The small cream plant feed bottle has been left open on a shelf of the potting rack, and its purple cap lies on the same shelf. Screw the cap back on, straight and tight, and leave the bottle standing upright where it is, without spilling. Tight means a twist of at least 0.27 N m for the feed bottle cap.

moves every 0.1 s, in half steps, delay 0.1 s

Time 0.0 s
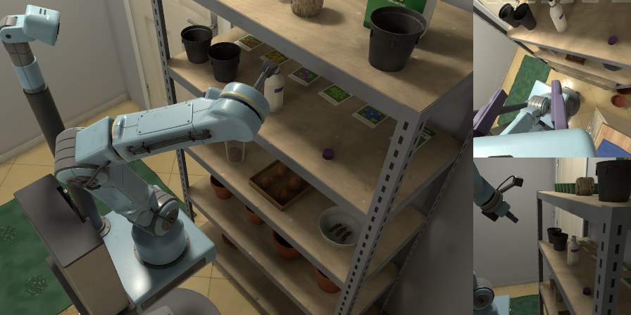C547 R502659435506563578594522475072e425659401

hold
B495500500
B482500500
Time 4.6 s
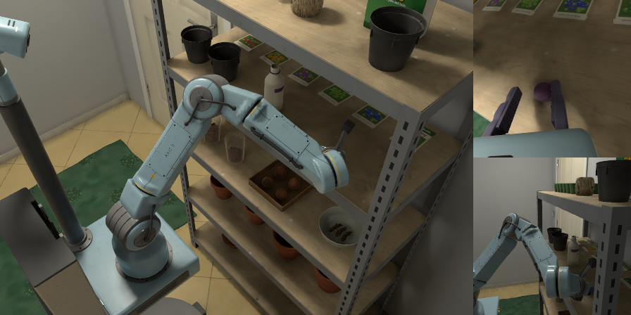C547 R563724465528550582595500468047e481674462

R500514504
hold
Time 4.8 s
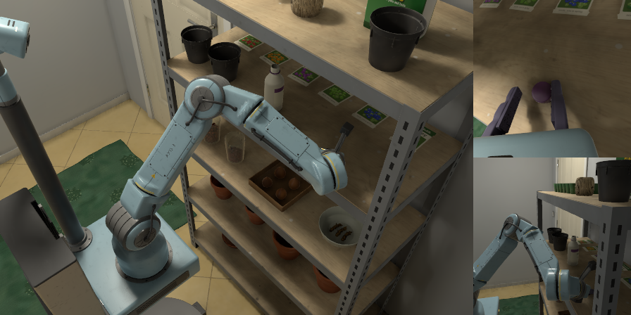C547 R563726465528550582595500468047e481674462

hold
hold
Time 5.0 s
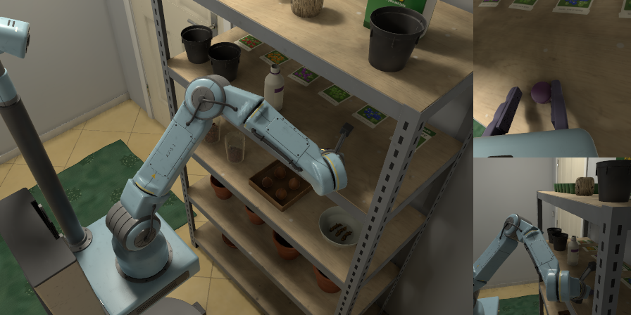C547 R563726465528550582595500468047e481674463

R500500500500498500460
R500500500500498500460
R500500500500500500460
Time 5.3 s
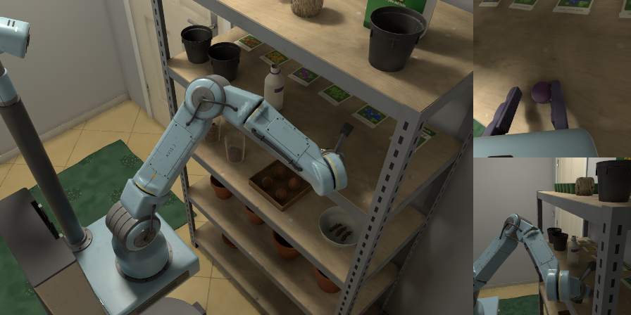C547 R563726465527550582595500468045e482674462

R500500500500502500460
hold
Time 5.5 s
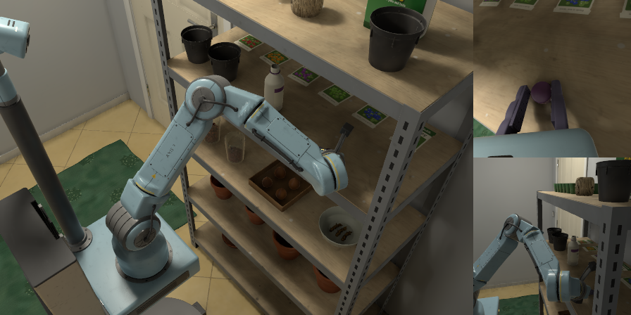C547 R563726465528550582595500468029e481674462

hold
R499490502
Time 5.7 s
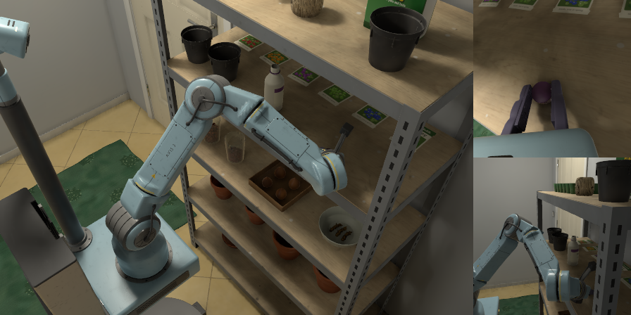C547 R563726465528550582595500468028e481674463

R495474504
R487452511
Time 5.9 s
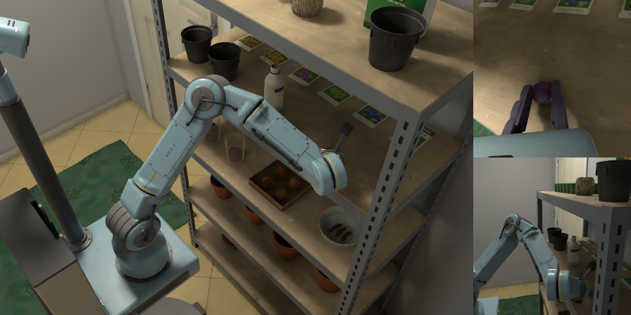C547 R563725466528550582595500468028e480673462

R477434526e454476510
R464428542500504500500
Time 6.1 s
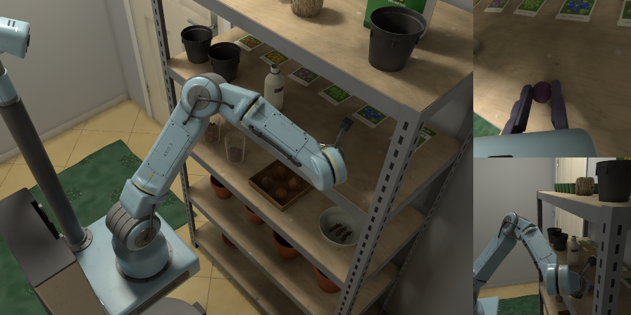C547 R561719467528550582595500468028e475670463

R452430556
R442436562502504501500
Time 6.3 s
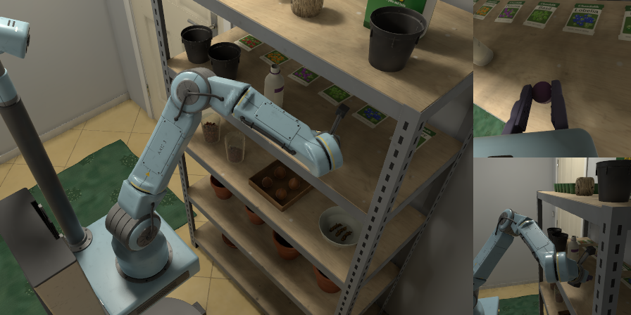C547 R557711473529550581594500466028e466667465

R442442564502506501500e403462492
R442450567500506500500e401456464
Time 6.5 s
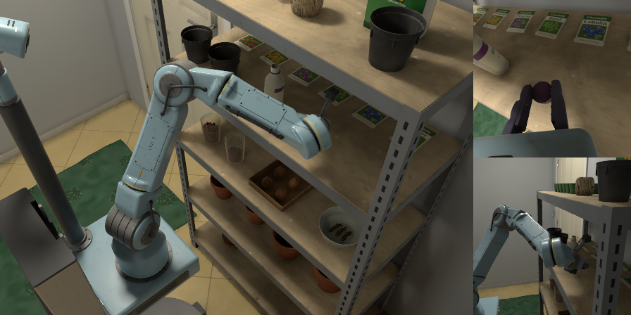C547 R550704480530550581594500465028e456663465

R442456564500504500500e410458444
R445462562500504500500e423462431
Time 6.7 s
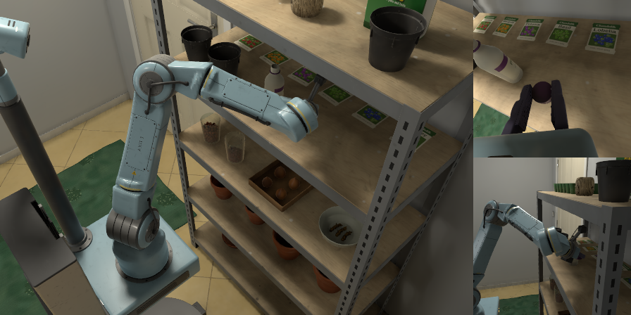C547 R545700486532550580593500463028e450660463

R449468559500504500500e437470422
R452470556500504500500e455476413
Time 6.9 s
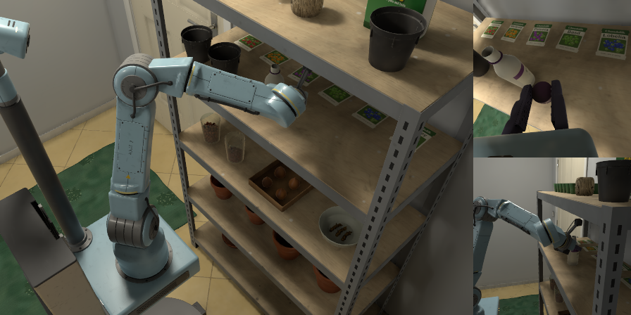C547 R539695493533550580592500462028e441656455

R453474555e474480403
R454478553500502500500e494486400
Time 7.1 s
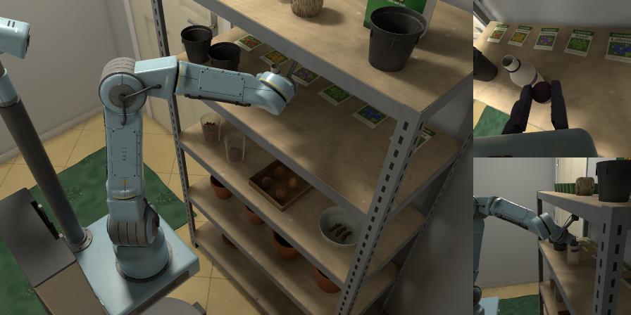C547 R532691501534550579592500460028e435652440

R463484544
R471486534501502498500
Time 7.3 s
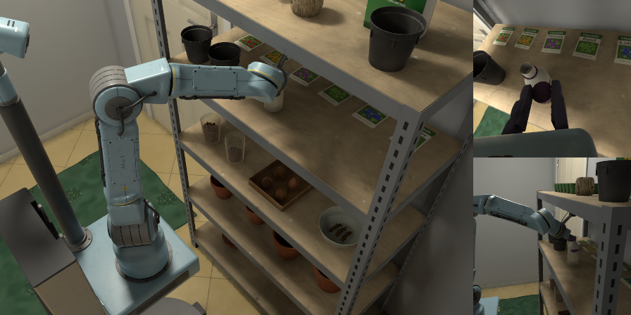C547 R527689506535550579592500460028e436652432

R482492522
hold
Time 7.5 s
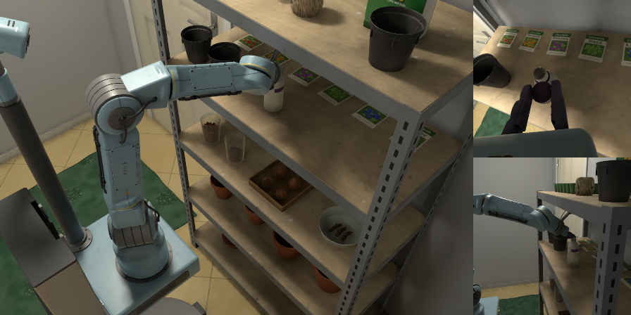C547 R524688510536550579591500459028e436651428

R499500502
hold
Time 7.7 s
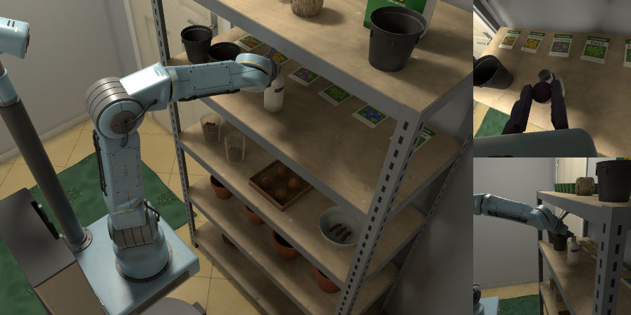C547 R524688510536550579591500459028e436651428

hold
R508500515
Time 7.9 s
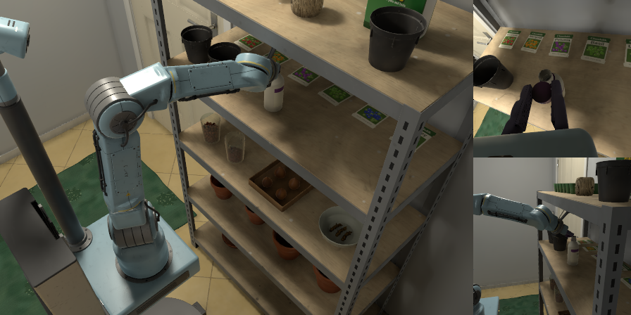C547 R524688510536550579591500459028e436651428

R515500528
R515502537
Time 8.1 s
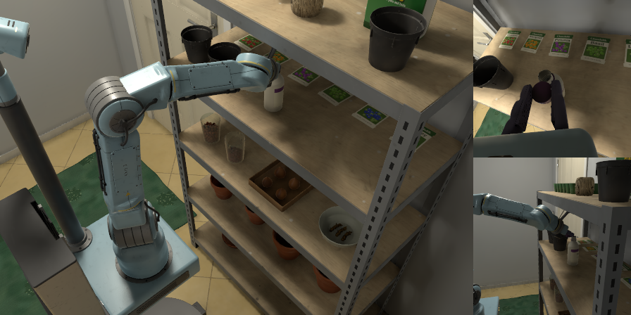C547 R525688512535550579591500459028e435652437

R515500528
R510500516
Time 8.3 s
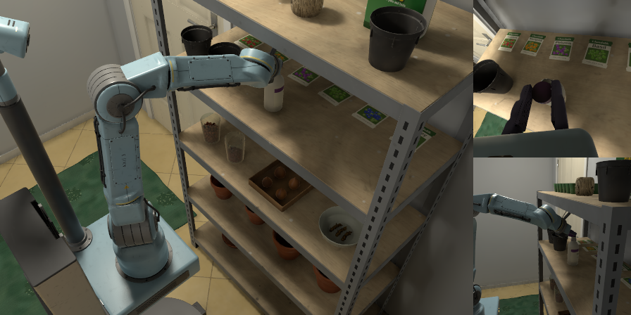C547 R527688516536550579591500459028e434653445

R503502508
R501506503
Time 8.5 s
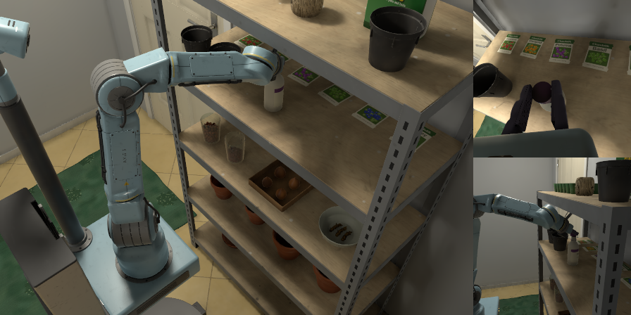C547 R527688517536550579591500459028e434653446

R500512500
R500514500
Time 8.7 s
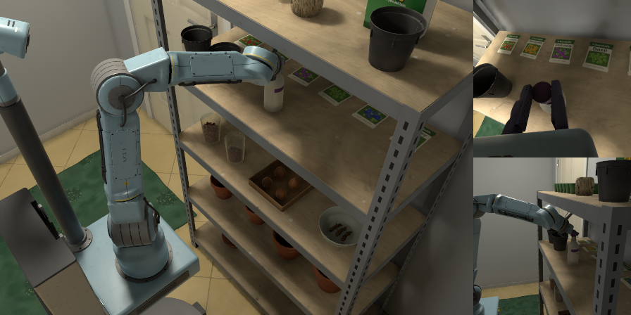C547 R528689517536550579591500459028e434653447

R500512500
R500510500499500502500
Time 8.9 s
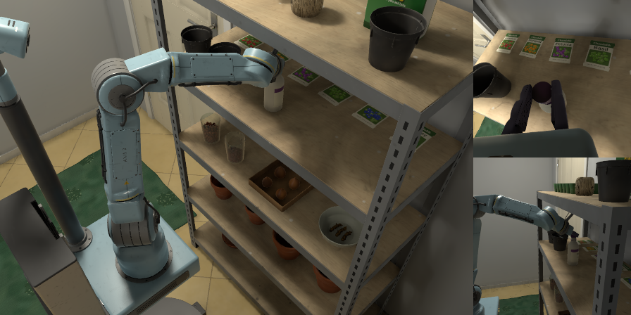C547 R528690517536550579591500459028e434653447

R500508500
hold
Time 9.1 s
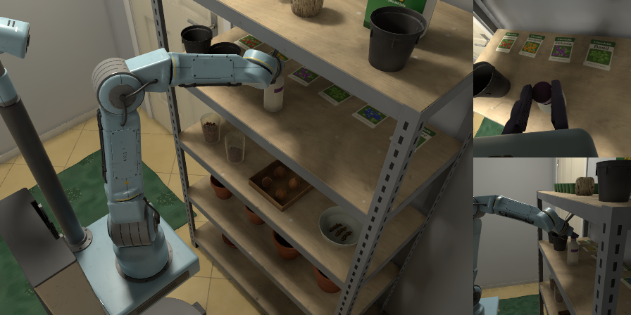C547 R528691517535550579591500459028e434653447

R500504500
hold
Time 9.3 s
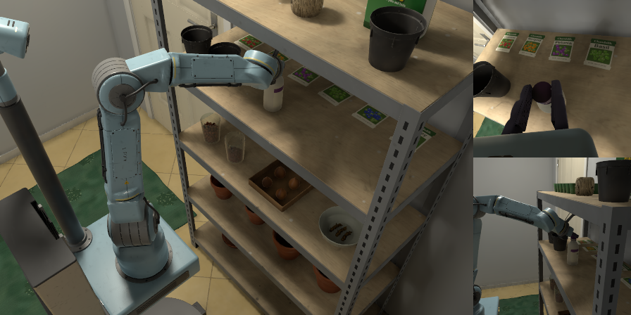C547 R528691517535550579591501459028e434653447

hold
R502508501498508499500
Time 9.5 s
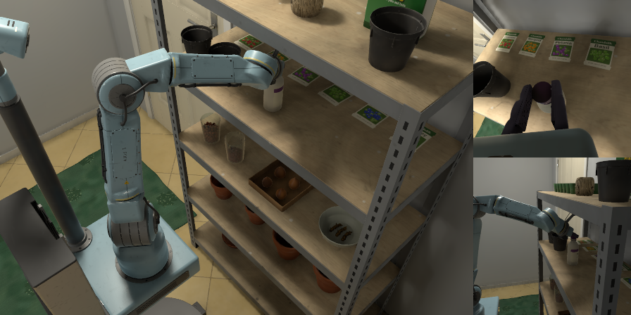C547 R528691517535550579591501459028e434653447

R503512499498516499500
R501514498497524501500e491496475
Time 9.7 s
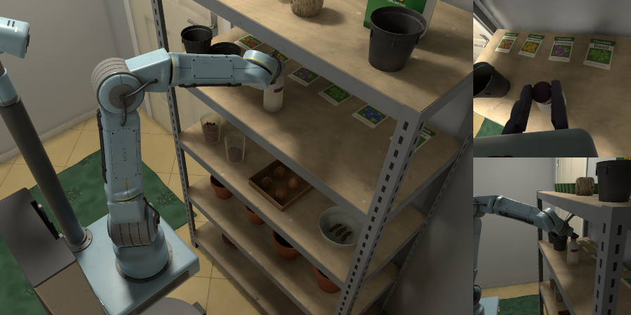C547 R528691517538550578590500455028e433653446

R504516497497530501500e492496469
R502516496496532500500e490498477
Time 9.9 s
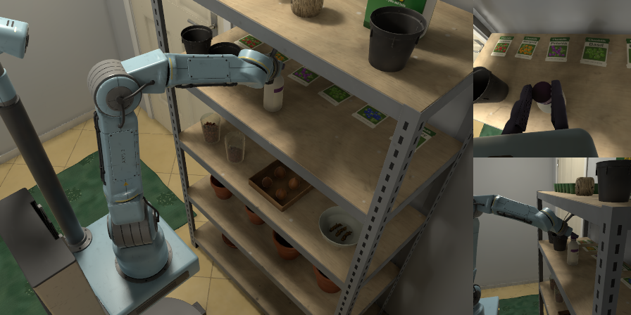C547 R528691517546550573585501447028e433652442

R501516498496530500500e483500498
R501516498496530500500e469502524
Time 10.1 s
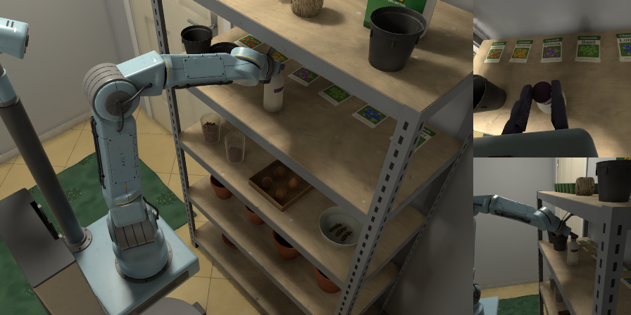C547 R528691516554550568578501437028e431652440

R501516498497532501500
R499514497497534501500
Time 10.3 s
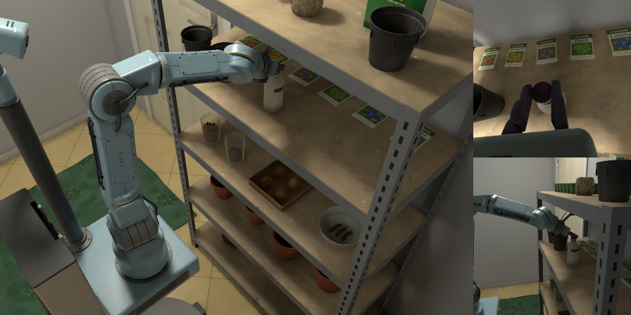C547 R528691516561551561571501429028e426653445

R497510496497534501500
R497504496498528499500
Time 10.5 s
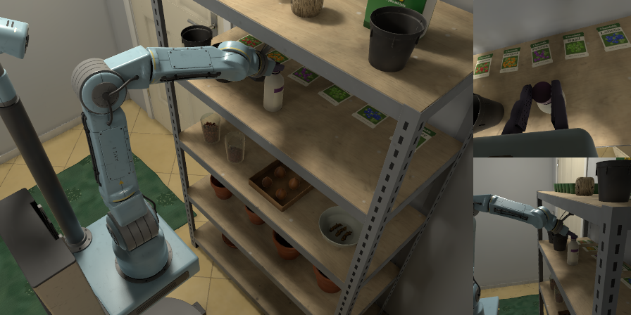C547 R527691516566551555564501423028e422654450

R497500496500520500511
hold
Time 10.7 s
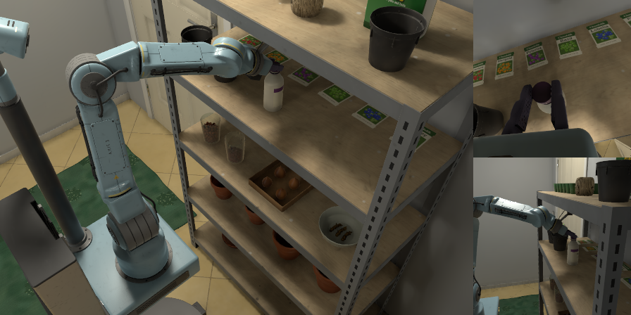C547 R527692515573550546554500416028e414658462

R498500499500504500500
R501498498
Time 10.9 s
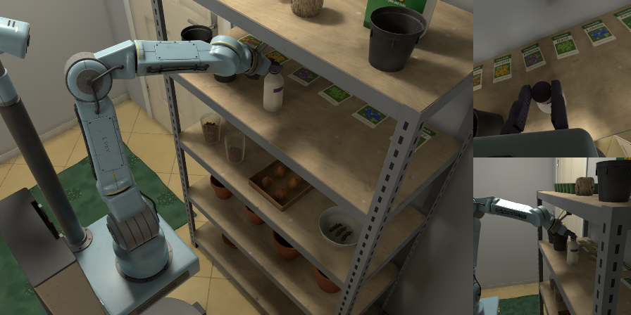C547 R527692515574550545551500414039e413658463

R500500500500498500500
R504502497500490500500
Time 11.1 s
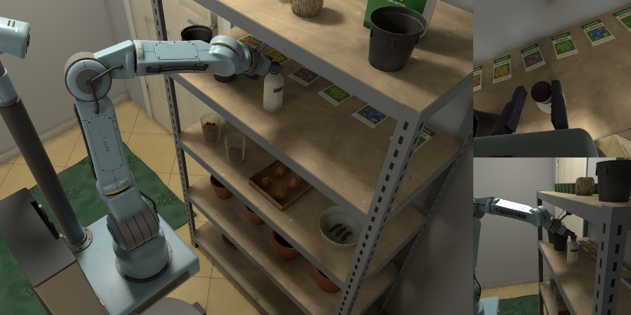C547 R527691515574550544551500414039e413658463

R506502497501480498500
R506502501505472496500
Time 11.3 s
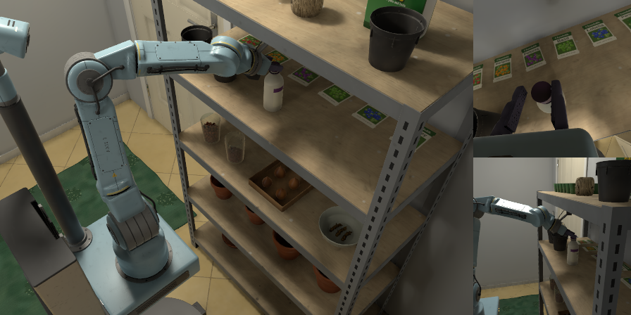C547 R527692515572550548555500417039e418655456

R506504505505466494500e580474386
R506506505506464492500e582486399
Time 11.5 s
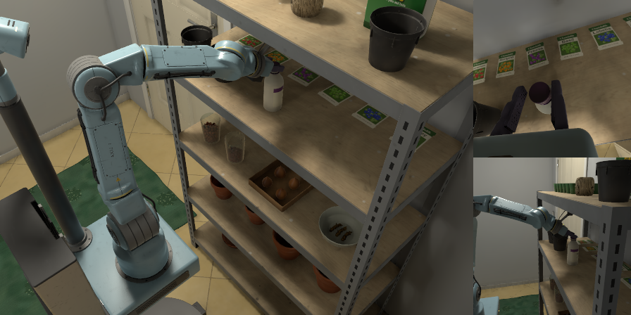C547 R528692515567548557565501424039e426652443

R503506508508462493500
R503506508510460494500
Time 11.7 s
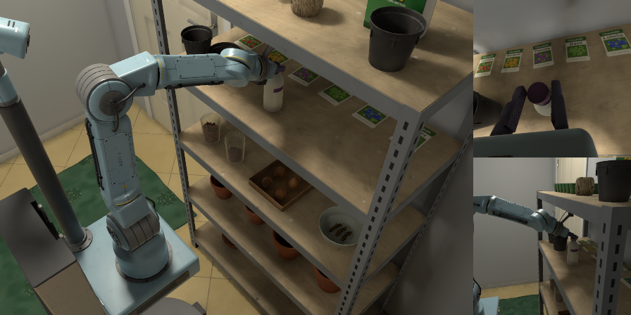C547 R528692515562545565572500431039e430652438

R503506508511458492500e593512418
R503504508511456492500e589520434
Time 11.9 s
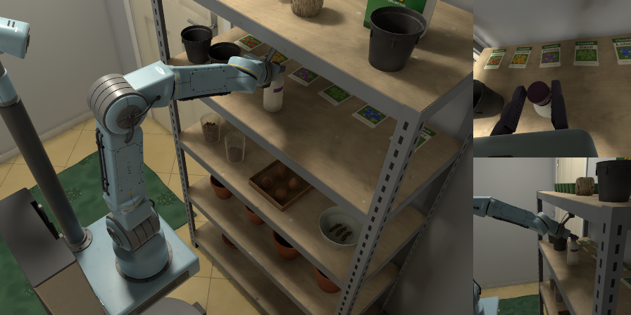C547 R528693517549540577584501446039e445653424

R499502515506446497500e591526455
R499502515504436500500e604536464
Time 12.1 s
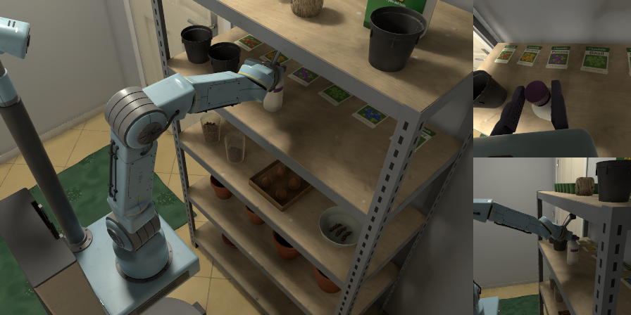C547 R528693518536535586592500461039e455656419

R498504512502434501500
R498504508500440500500
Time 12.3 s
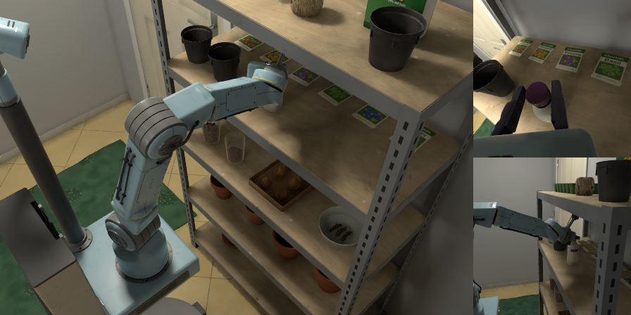C547 R528693519514534593599501485039e467660415

R495504506498452499500
R494504503497466501500
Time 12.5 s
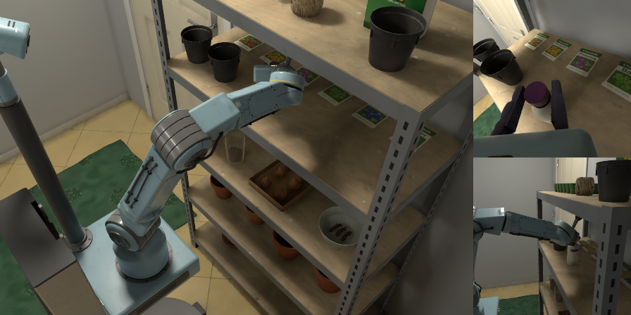C547 R528693520494534594600500507039e476665414

R495502502499482502500
hold
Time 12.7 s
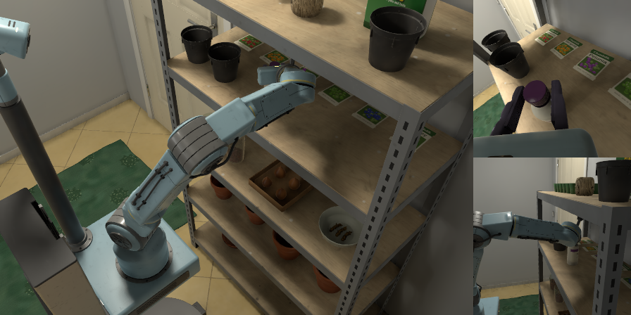C547 R527693520484534592599500517039e480667414

R497498501500498500500
hold
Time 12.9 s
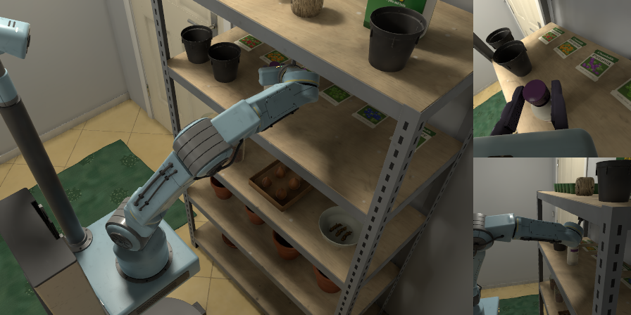C547 R527693520483534592598501518039e480667415

hold
R496500500
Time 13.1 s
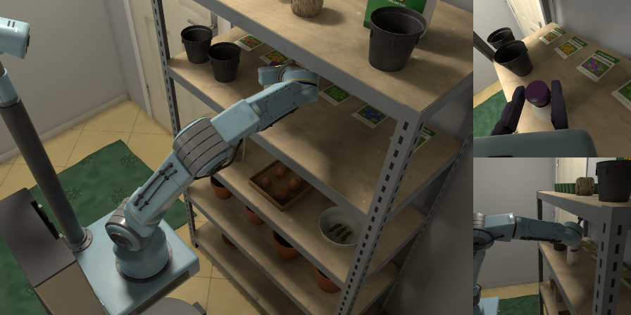C547 R527693520482534592598501519039e480667415

R491498500501500498461
R493498501
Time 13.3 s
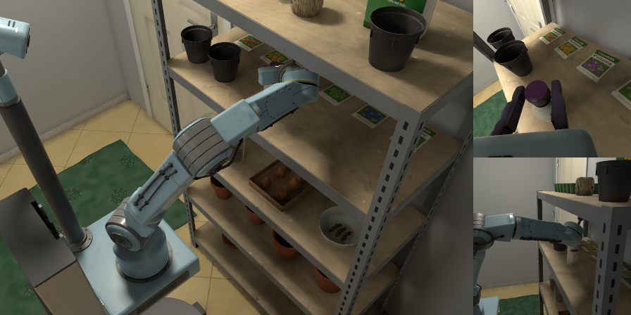C547 R526693520482534592598500519039e480667414

hold
hold
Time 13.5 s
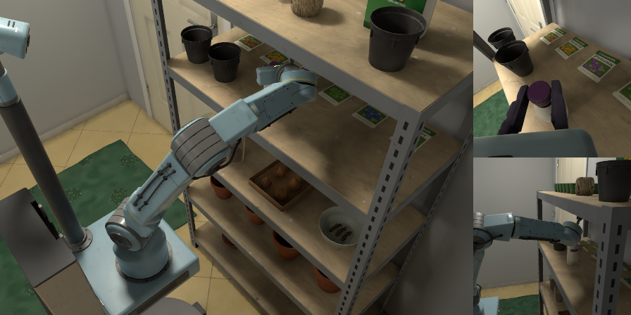C547 R526693520483534592598500519029e479667414

hold
hold
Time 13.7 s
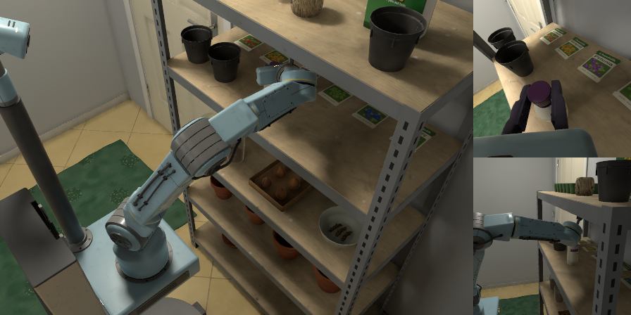C547 R526693520482534592598500519028e479667414

R500502500500502500500
R500506500500508500500
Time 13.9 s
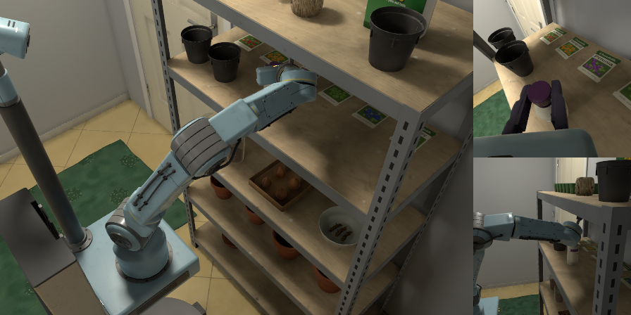C547 R526693520483534592598500519028e479667414

R503510499499516497500
R504510497499530497500
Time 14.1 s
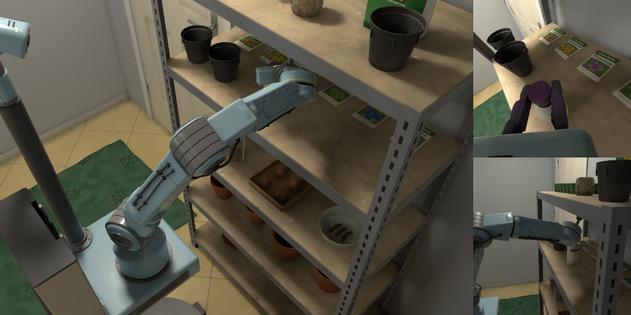C547 R526693520486534593599500515028e477665414

R506510497498542499500
R505510496498552499500
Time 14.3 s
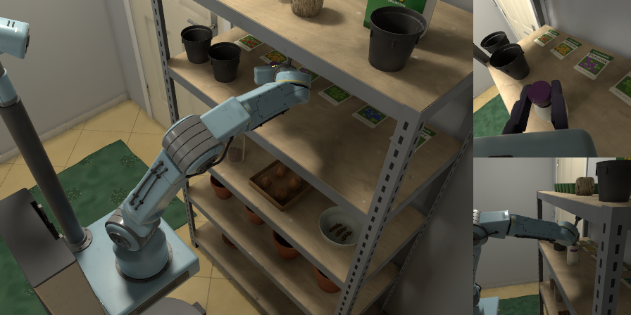C547 R526693520498534594600500502028e470662414

R504508493499556497500e404458524
R502508492497554496500e414466527
